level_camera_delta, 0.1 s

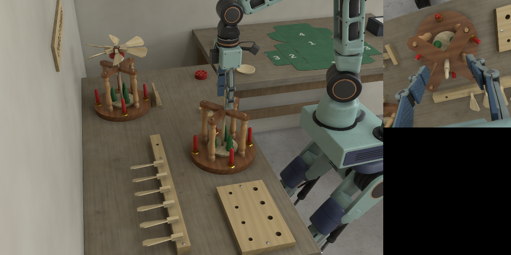R 103 671 1121, 0 100 0, 22 0 -97, 74. Base. Camera 900, 0 58 82, 100 1 0

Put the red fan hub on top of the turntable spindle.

R499470500500500500500 B500500500
